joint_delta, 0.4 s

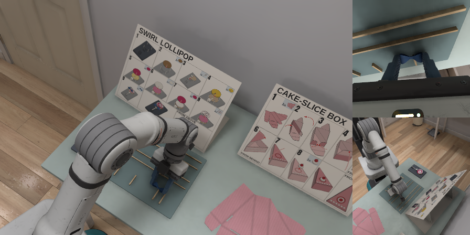R joints -5 29 112 -7 71 -1, 438 5 19, -50 -15 -85, 18 -98 7, 43. Torso joints 375. Camera 150 -272 1053, 41 36 -84, 75 -65 9

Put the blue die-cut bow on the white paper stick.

R499485497501519499497
